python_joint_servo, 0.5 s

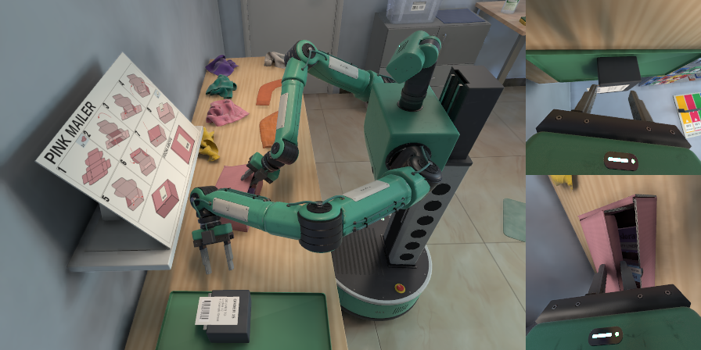R joints 121 -9 -118 92 -101 70 23, 606 136 921, 66 -9 -74, -73 13 -67, 26. L joints 108 40 -122 76 74 -112 -65, 650 492 915, -24 74 -63, -96 -8 26, 60. Torso joints 496. Base. Camera 448 939 1734, 9 -71 -70, -100 -7 -5
right.servo_j([2.111, -0.156, -2.061, 1.605, -1.771, 1.217, 0.409])
right.gripper.move(0.026)
left.servo_j([1.880, 0.705, -2.122, 1.327, 1.287, -1.959, -1.132])
left.gripper.move(0.060)
torso.move(0.496)
base.move(0.000, 0.000, 0.000)

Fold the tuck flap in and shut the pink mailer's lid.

right.servo_j([2.109, -0.155, -2.061, 1.605, -1.771, 1.215, 0.410])
right.gripper.move(0.025)
left.servo_j([1.817, 0.604, -2.310, 1.124, 1.110, -1.909, -1.478])
